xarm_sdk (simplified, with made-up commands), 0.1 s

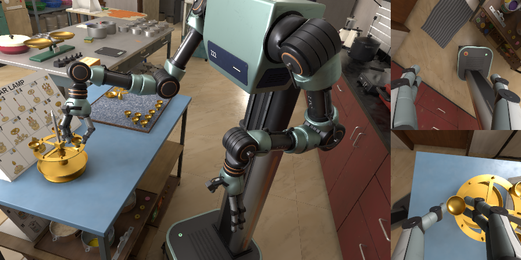R 568 -188 950, 17 30 -94, 86 -51 -1, 27, tips 0 -23 146, 12 22 147, -12 19 146. L 203 237 912, 0 0 -100, -1 -100 0, 126, tips 0 75 145, 12 -74 147, -12 -74 147. Base. Camera 571 646 1526, -41 -73 -55, -90 43 10
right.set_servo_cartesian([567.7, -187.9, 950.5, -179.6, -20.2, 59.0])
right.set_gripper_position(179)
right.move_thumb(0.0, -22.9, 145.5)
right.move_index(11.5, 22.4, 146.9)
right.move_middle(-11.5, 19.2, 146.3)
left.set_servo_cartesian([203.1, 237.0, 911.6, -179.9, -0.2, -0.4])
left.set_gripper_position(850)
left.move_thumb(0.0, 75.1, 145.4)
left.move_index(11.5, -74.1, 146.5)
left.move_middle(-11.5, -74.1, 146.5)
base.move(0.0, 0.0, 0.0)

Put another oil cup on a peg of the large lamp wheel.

right.set_servo_cartesian([568.3, -187.9, 948.0, -179.6, -20.2, 59.0])
right.set_gripper_position(79)
right.move_thumb(0.0, -13.0, 142.5)
right.move_index(11.5, 13.5, 144.2)
right.move_middle(-11.5, 13.8, 144.7)
left.set_servo_cartesian([203.1, 237.1, 911.5, -179.9, -0.3, -0.4])
